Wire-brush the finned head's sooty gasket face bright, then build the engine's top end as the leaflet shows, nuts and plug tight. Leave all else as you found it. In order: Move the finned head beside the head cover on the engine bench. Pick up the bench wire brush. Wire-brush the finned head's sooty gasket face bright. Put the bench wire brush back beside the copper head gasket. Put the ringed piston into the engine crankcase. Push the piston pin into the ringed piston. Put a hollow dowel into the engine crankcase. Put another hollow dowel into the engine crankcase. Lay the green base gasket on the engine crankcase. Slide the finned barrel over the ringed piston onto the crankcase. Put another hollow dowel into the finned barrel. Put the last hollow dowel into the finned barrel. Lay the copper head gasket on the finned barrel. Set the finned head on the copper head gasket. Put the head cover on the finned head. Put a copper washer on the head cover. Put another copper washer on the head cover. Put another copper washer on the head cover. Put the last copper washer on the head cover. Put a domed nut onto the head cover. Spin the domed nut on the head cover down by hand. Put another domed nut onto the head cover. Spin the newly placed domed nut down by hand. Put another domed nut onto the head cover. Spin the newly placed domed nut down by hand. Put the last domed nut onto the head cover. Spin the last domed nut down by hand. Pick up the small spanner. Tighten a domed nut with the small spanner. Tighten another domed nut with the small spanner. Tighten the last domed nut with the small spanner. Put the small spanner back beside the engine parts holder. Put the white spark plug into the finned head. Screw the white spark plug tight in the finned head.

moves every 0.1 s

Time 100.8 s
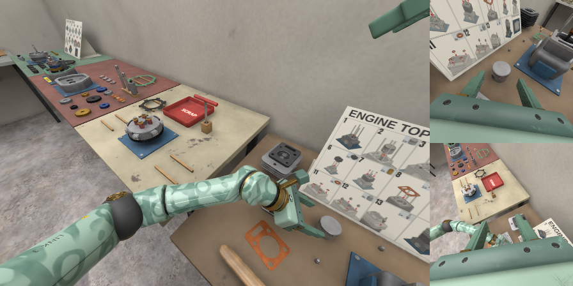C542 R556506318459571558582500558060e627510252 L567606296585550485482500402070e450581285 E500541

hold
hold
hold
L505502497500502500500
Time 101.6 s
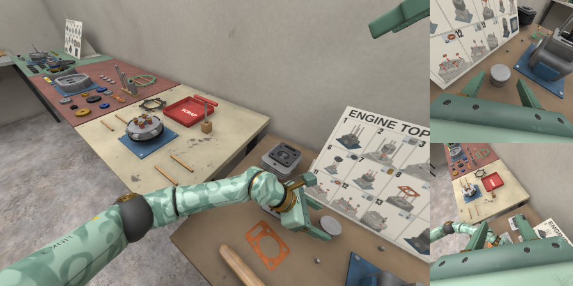C542 R556506318459571558582499558060e627510252 L573609295584550480477500403070e457581284 E500541

L514512495500502500500
L510511495
L507508496
L503505497
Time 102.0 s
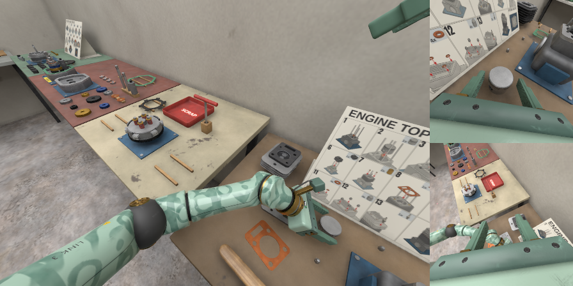C542 R556506318459571558582499558060e627510252 L578613294584550478475500403070e463581281 E500541

L501503497
hold
hold
L499500498501500500465
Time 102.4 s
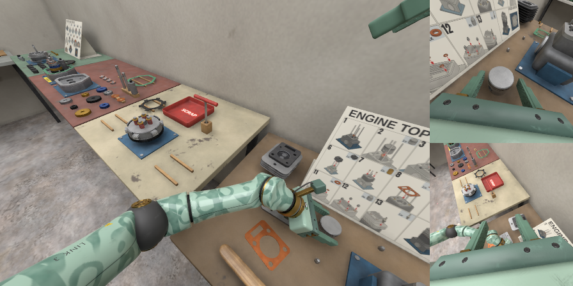C542 R556506318459571558582499558060e627510252 L579614293584550479475500403070e463582281 E500541

hold
hold
hold
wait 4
L499493498
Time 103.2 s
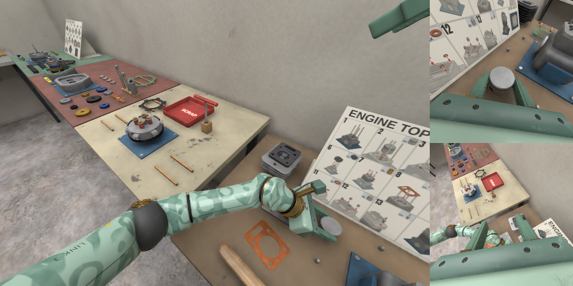C542 R556506318459571558582500558060e627510252 L579614293584550479475501403051e463582281 E500541

L500485499499500501500
L503476502497498502500
L508468505494495503500
L515460512490490507500
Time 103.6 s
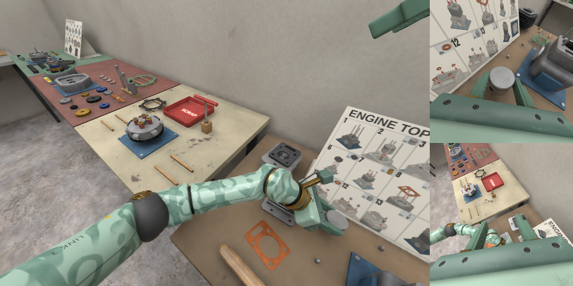C542 R556506318459571558582500558060e627510252 L580607294583551479477497403051e465576284 E500541

L521456517486486510500
L518463513490486509500
L512471505495489507500
L508476501498492505500e511457508
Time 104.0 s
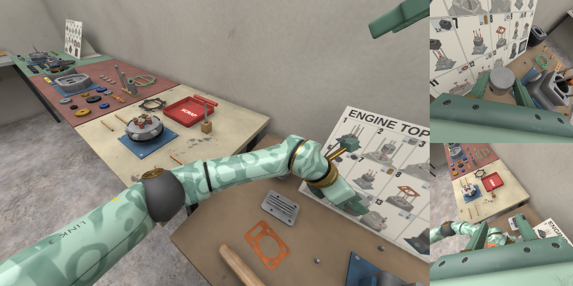C542 R556506318459571558582500558060e627510252 L588590301579559486498479402051e474562286 E500541

L504475499502493505500e506447511
L499473497508494506500e502452509
L491471488512496506500
L482469484516497504500
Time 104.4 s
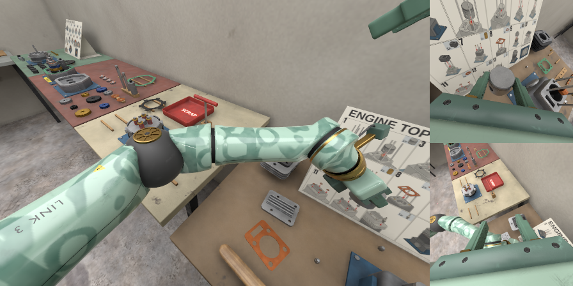C542 R556506318459571558582500558060e627510252 L588579299575566497507488401051e474540291 E500541

L471466485516497501500
L463465487513497498500
L456466494508495493500
L452467500503493489500
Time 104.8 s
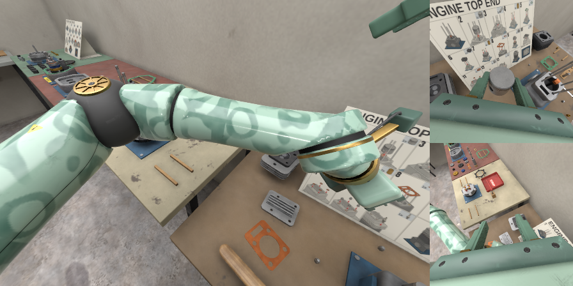C542 R556506318459570558582500558060e627510252 L574564295577563515513507401051e460525296 E500541

L457472504499493488500
L466479506497494490500
L478487505496496493500
L488494502497498496500
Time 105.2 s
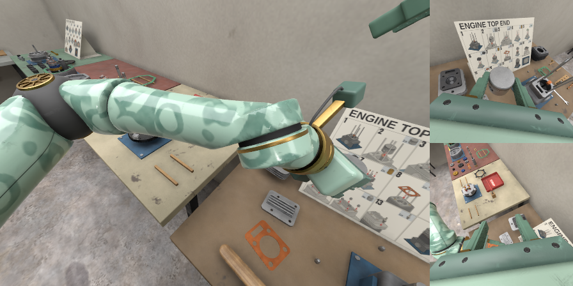C542 R556506318459571558582500558060e627510252 L560555297583552520522503402051e442526298 E500541

L496498500
L499500499
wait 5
L500501498
hold
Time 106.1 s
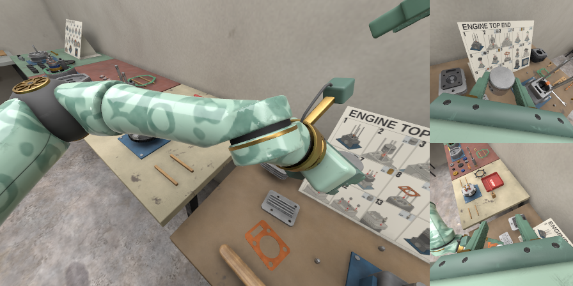C542 R556506318459571558582499558060e627510252 L558554298584551520523500403051e441527299 E500541

hold
R500499498 L500500497
R500494497e497498509 L500495497e498511499
R499487496e496493509 L500488497e498511497
R499480496e495487508 L499480496501500499500e498504494
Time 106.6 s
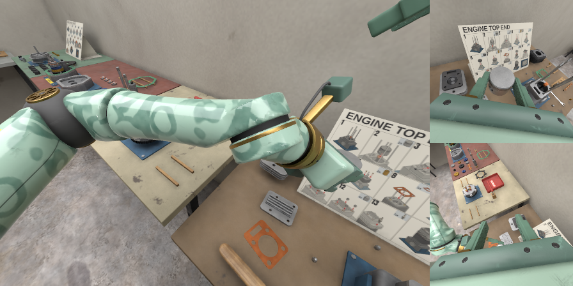C542 R556506319459570558582499558060e627512254 L558554299584551520523500403051e441532300 E500541

R500475497501500500500e493483508 L499476496e498497493
R500473497e493481508 L500474497e498493492
R499475498e493480506 L500476498e499490492
R500478499e494481505 L500479498e499490492
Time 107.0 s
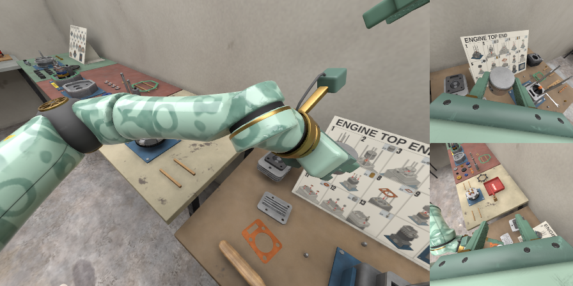C542 R556504324459570559582499558060e625513259 L558552303584550520523501403051e441536301 E500541

R500479499e494482505 L499480499e498490492
R500480499e494482505 L500480498e499489492
R499479499e494481505 L500479498e499488492
R499478499e494480504 L500478498e499487492
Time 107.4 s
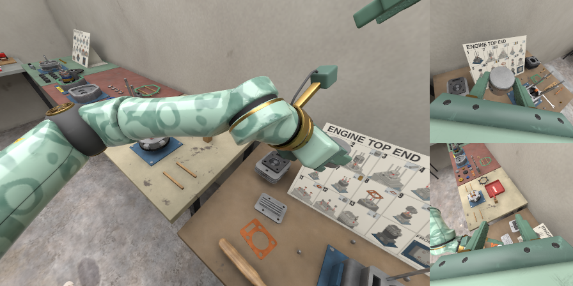C542 R556504328459570559582499558060e624514262 L558553308584550520523501403051e441540302 E500541

R500479499e494480504 L499478498e499487492
R500479499e493481505 L499479498e499487493
R500481499e493483506 L500481499e500489493
R499484500499500500500e494484506 L500485499e500491493
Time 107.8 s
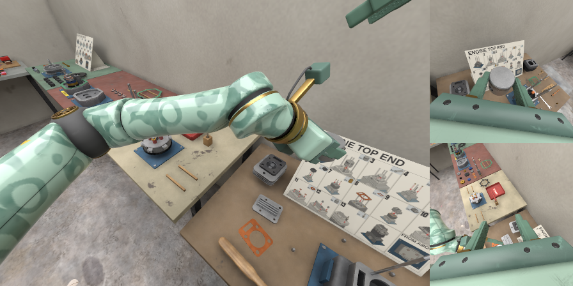C542 R556505332459570558582499558060e623515265 L558553312584550520523501403051e441542303 E500541

R500489500e495487505 L500489499e500494493
R500495499 L499495499499500501500e500500496
Le500506498
L500501498500500500500
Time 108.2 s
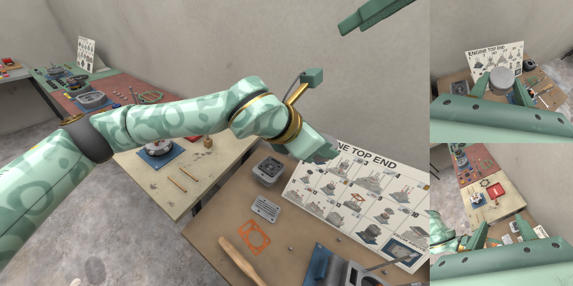C542 R556508334459571558582500558060e623516266 L558556314584551520523500403051e441544302 E500541

hold
hold
hold
B499499500
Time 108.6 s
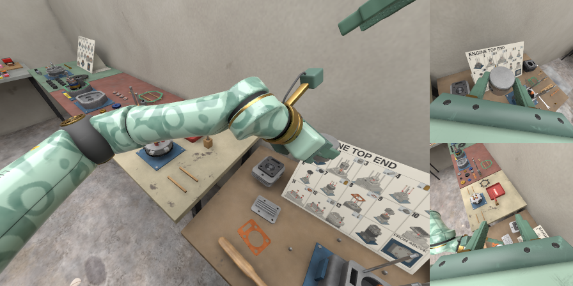C542 R556508334459571558582500558060e623516266 L558556314584550520523500403051e441545302 E500541

B496496500
R500500498 B492493500
B489490500
B486487500
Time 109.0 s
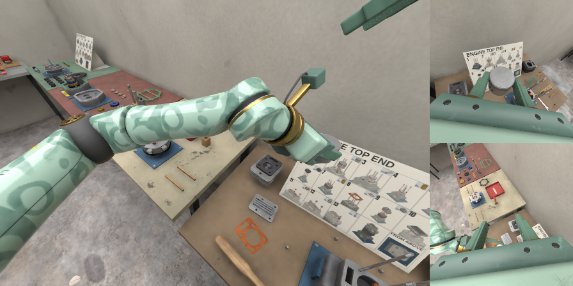C543 R556508332459571558582500558060e622515262 L558556311584550520523500403051e441544299 E500541

B483484500
B479482499
R500498495500500501500 B476480499
B473477499
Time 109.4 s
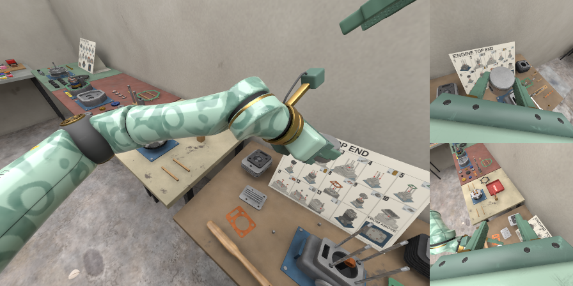C541 R556506335459569559582499558060e621516275 L558554315584550520522502403051e440545311 E500541

B471474499
B470472500
B468471500
B465469500
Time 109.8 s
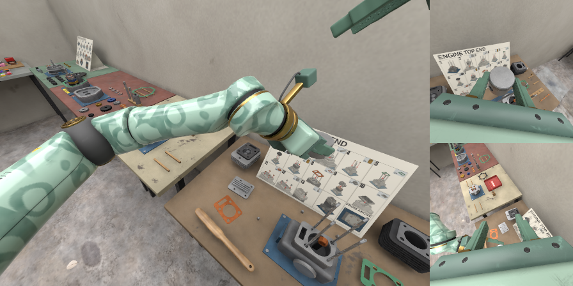C542 R556508339459571558582501558060e620516274 L558556318584550520523500403051e439546308 E500541

R499496492 B463467500
B462465500
B461465500
B461465500
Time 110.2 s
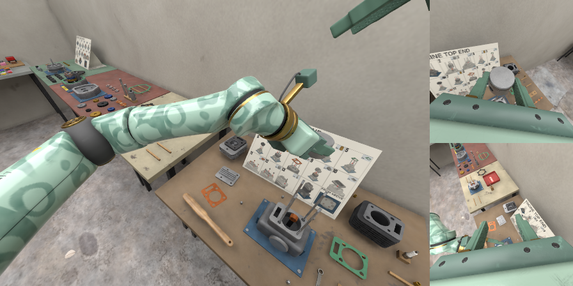C542 R556509339459571558582500558060e621516272 L558556318584550520523500403051e441546306 E500541

B461465500
B461464501
B461464501
B462465500
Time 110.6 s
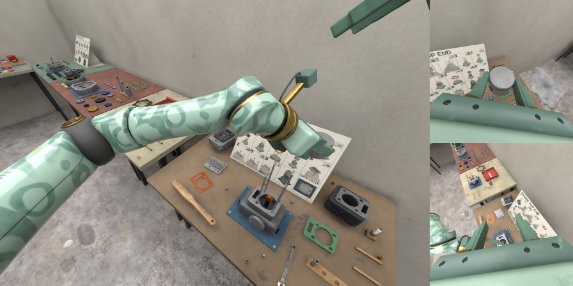C541 R556508338459570558582500558060e621516272 L558556318584550520523500403051e441546306 E500541

B463467500
B463467502
B462463513
B466470506
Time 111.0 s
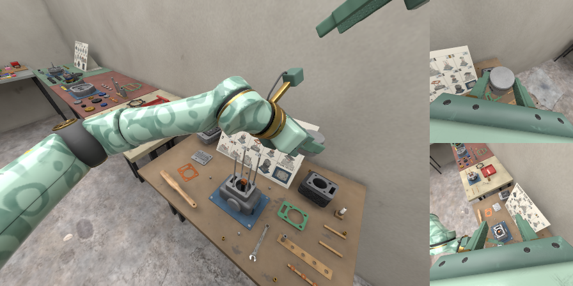C541 R551508341459570558582500558060e613515280 L553556320584550520523501403051e432547311 E500541

B471476502
B474479500
B477478497
B479477500
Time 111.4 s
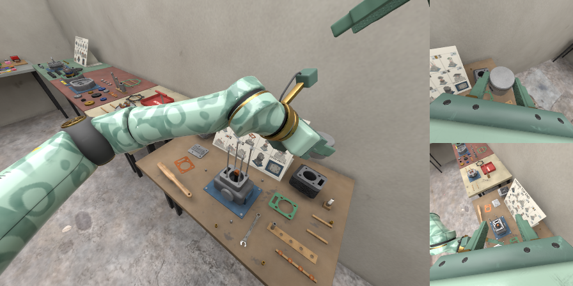C541 R556508338458570558582500558060e618516276 L558556318584551520523501403051e438546310 E500541

B483483499
B488488499
B490491499
B492493499
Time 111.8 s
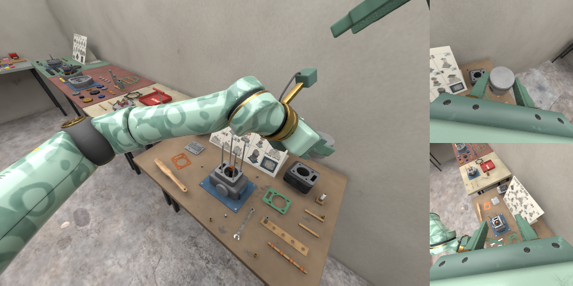C541 R556508338459570558582500558060e621516273 L558556318584550520523500403051e440546307 E500541

B495496499
hold
hold
hold
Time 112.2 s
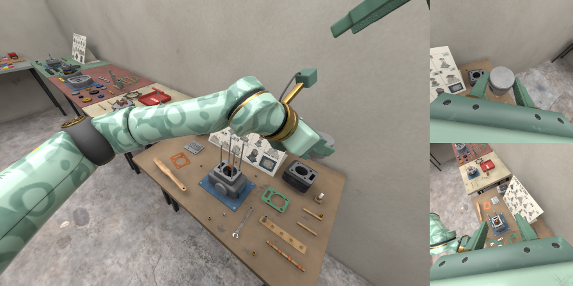C541 R556508338459570558582500558060e622516272 L558556318584550520523500403051e441546306 E500541

hold
L494496501498494503500
L485496504495486507500
L476504507493476510500
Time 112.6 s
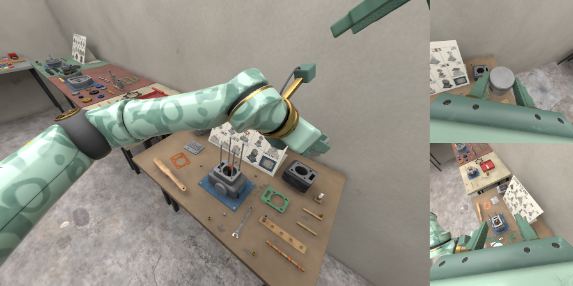C541 R556508338459570558582500558060e621516273 L554555319577557528536498407051e441542307 E500541

L471515509493469511500
L468521509495465509500
L468522509498464506500e507468498
L468521509501464503500e511457495
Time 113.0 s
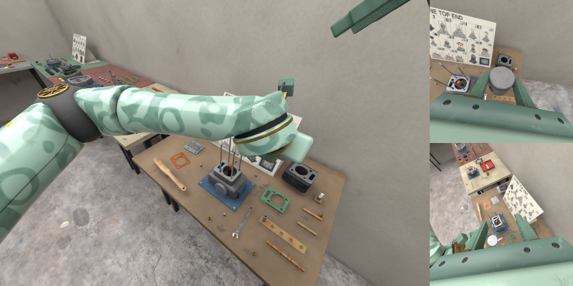C541 R556508338459570558582500558060e621516273 L543563322553566553572498430051e442531307 E500541

L468520509503464501500e519453491
L470518508505467500500e524459489
L472516508506471500500e526465487
L474514507507475499500e528472486
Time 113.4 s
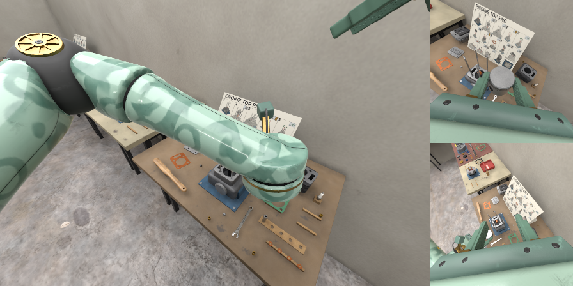C541 R556508339459570558582500558060e621516273 L529572327519561577597501475051e451515303 E500541

L475513507507477499500e528476485
L479510506507480499500e526481486
L483508504507484499500e524489488
L487505503506489499500e517495492
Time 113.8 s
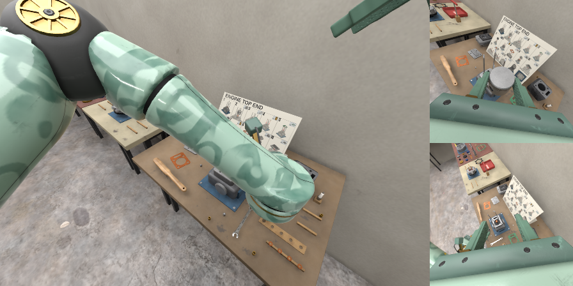C541 R556508338459570558582500558060e621516273 L520577329499553585600501501051e461507297 E500541

L490504502504492499500e511498495
L494502501502495500500
L496501500501497500500
L498500500501498500500
